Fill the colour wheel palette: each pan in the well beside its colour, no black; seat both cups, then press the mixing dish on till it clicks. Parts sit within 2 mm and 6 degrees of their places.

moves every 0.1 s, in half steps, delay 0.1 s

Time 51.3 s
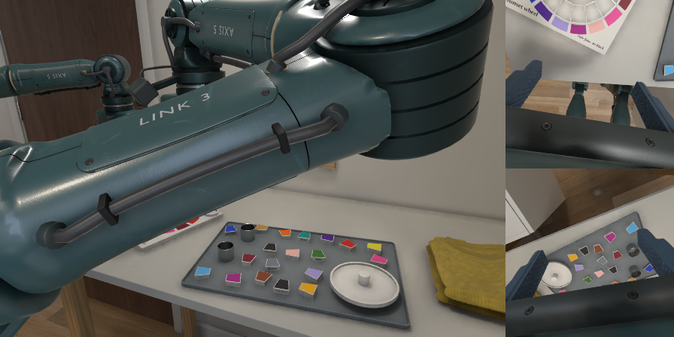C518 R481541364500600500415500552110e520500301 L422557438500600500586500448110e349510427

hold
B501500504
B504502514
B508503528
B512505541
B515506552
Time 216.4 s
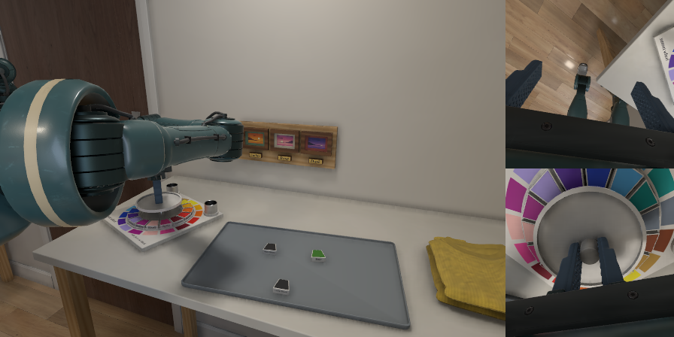C518 R429595471500600499469501595021e482538418 L345557459500600500600500504110e290510410

hold
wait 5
R502504504
R504510504502500498500
R502514502
R500512500
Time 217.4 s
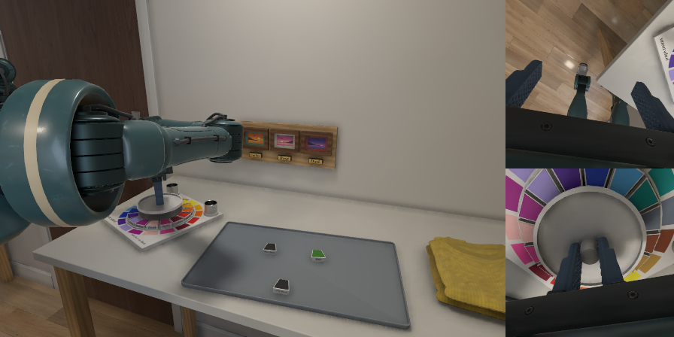C518 R429596471500600499469500595021e482538418 L345557459500600500600500504110e290510410

R500512500
R500512500
R500510500
hold
hold
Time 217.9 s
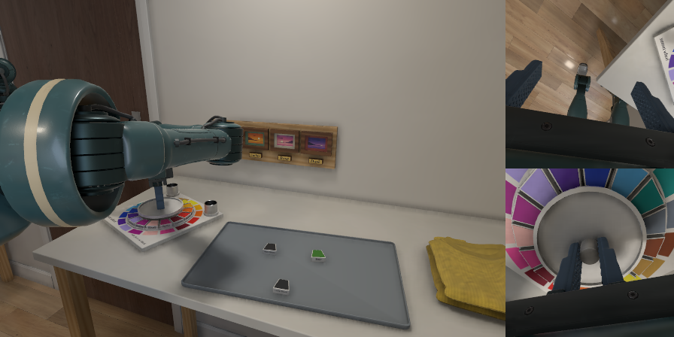C518 R429600471500600500469500595021e482540418 L345557459500600500600500504110e290510410

hold
R500504500
R500508500
R500512500
R500514500
R500518500
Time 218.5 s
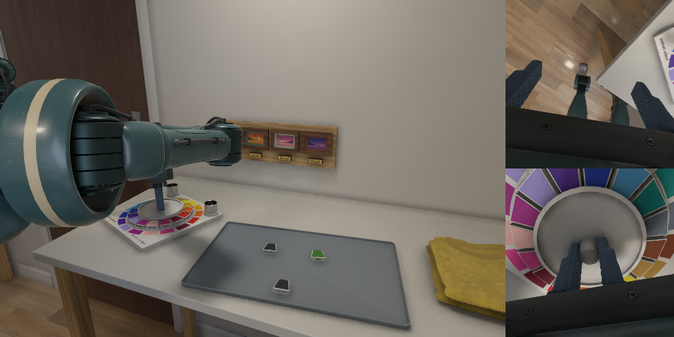C518 R429600471500600500469500595021e482540418 L345557459500600500600500504110e290510410

R500524500
R500526498
R500530498
hold
hold
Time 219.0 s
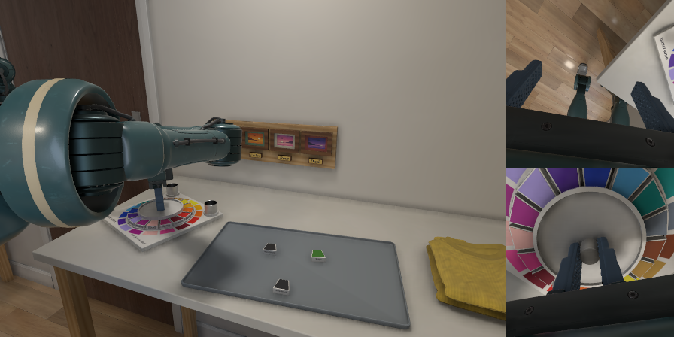C518 R429601471500600500469500595021e482540418 L345557459500600500600500504110e290510410

R500520500
R500514500
R500504500
R500496500
hold
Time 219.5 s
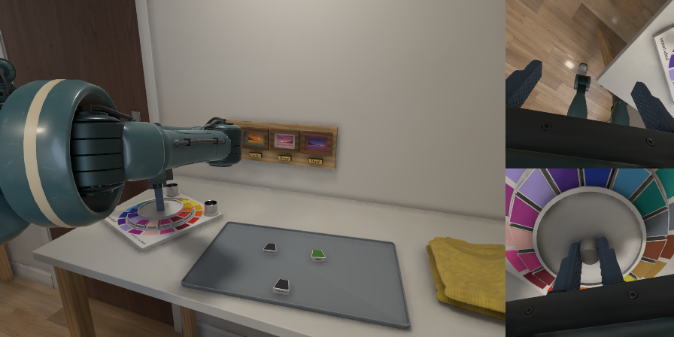C518 R429601471500600500469500595021e482540418 L345557459500600500600500504110e290510410

R500494500
hold
hold
R500496500500500500513
hold
hold
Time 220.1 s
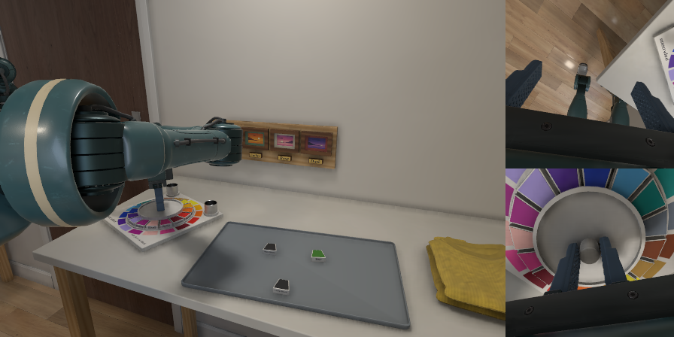C518 R429600471500600501469500595030e482540418 L345557459500600500600500504110e290510410

hold
R500452500
R500366500
R500322500500500502540e502414510
R500336498500498502540
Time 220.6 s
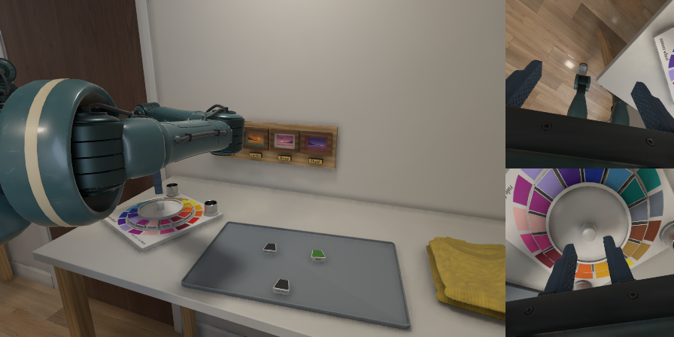C518 R429581471500600501468499595034e483534418 L345557459500600500600500504110e290510410

R492388494498486502540
R482444484498470504540
R471480477498454508540
R465494469500444510540
R465498471502448510539
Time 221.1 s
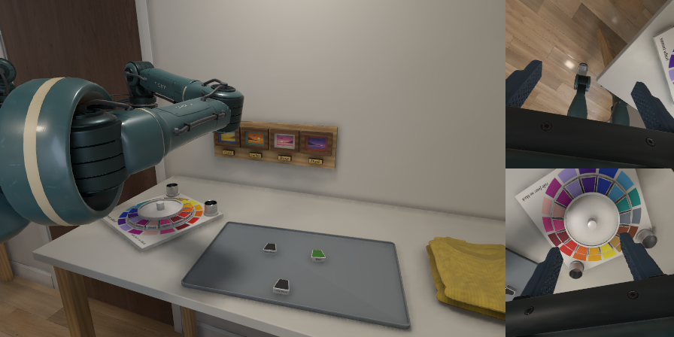C518 R425560467495600499444498583074e482522419 L345557459500600500600500504110e290510410

R476500481502462506500
R488502490500480504500
R494502496
hold
R500500500500500500500
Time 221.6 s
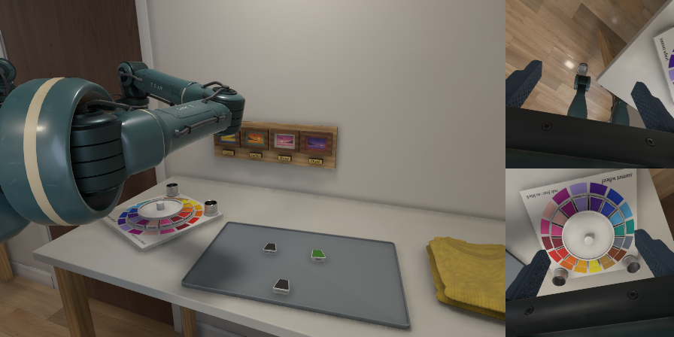C518 R420560463491600499426494567108e483523419 L345557459500600500600500504110e290510410

hold
hold
hold
hold
hold
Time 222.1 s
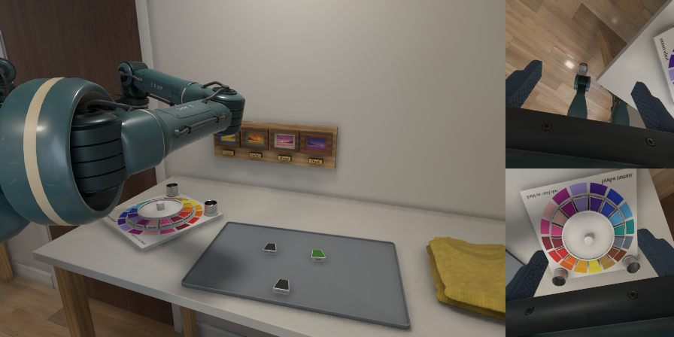C518 R420560463491600499426494567110e483523419 L345557459500600500600500504110e290510410

hold
hold
hold
hold
hold
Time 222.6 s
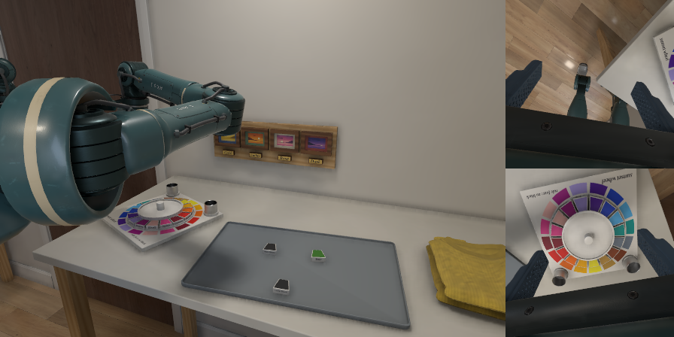C518 R420560463491600499426494567110e483523419 L345557459500600500600500504110e290510410

done
